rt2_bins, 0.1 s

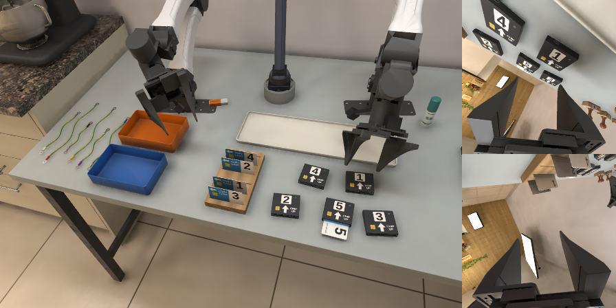R 321 -228 156, 82 53 -23, -51 85 13, 75. L 361 205 78, 66 -19 -72, -4 96 -28, 75. Camera 913 29 692, -67 -16 -72, -13 99 -10

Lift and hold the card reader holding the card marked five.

0 133 136 131 116 116 141 0 136 119 121 139 132 118 0
